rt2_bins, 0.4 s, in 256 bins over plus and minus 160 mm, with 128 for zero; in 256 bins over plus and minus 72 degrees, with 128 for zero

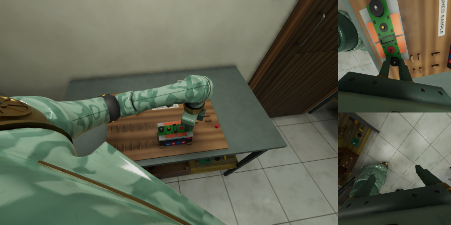R 356 -434 144, 0 0 -100, 0 -100 0, 110. L 409 128 102, 0 0 -100, 98 19 0, 23. Base. Head 32 55. Camera 119 38 608, 49 31 -82, 54 -84 0

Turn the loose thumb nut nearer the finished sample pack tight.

0 128 128 128 128 128 128 0 128 128 128 127 128 116 167 128 128 128 128 128
